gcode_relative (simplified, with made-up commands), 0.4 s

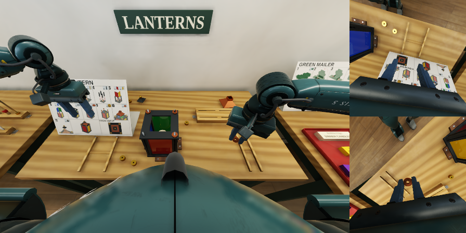R 324 -221 200, 0 0 -100, 46 89 0, 22. L 400 341 250, -2 1 -100, -1 100 1, 52. Base. Head 0 49. Camera 108 0 565, 66 0 -75, 0 -100 0

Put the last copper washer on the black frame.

T1 G91 G1 X11.6 Y101.7 Z28.0 A0.2 B-0.1 C-1.2 S0.7
